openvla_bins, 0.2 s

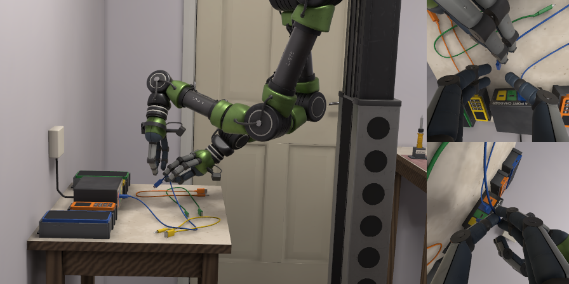R -124 100 1905, -79 34 -51, 15 -70 -69, 0, tips 0 -7 147, 12 5 148, -12 6 148. L -162 73 1907, 1 94 34, -23 33 -91, 21, tips 0 20 145, 12 -18 146, -12 -19 147. Base. Camera 1347, 3 -98 -17

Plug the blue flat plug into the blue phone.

128 128 128 128 128 128 0 128 128 128 128 128 128 128 128 128 127 123 126 140 129 126 51 128 128 128 128 128 128 128 128 128 128 128 128
